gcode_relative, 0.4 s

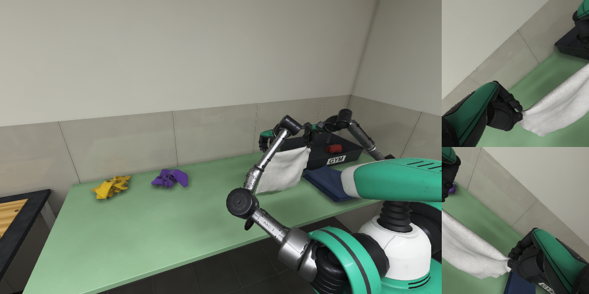R 580 -107 336, 18 1 -98, 98 8 18, 0, tips 16 35 125, 22 49 125, 8 50 125, -13 47 122, -28 49 110. L 580 105 338, 18 -1 -98, -98 6 -18, 0, tips 15 -35 124, 22 -50 125, 2 -48 126, -13 -46 121, -28 -49 110. Base. Camera -138 605 774, 84 -30 -45, -34 -94 1

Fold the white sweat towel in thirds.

T1 G91 G1 X-43.7 Y-1.0 Z-29.4 A-0.2 B2.5 C0.0 S0.0
T2 G91 G1 X-42.9 Y-0.7 Z-28.2 A0.1 B2.5 C0.2 S0.0
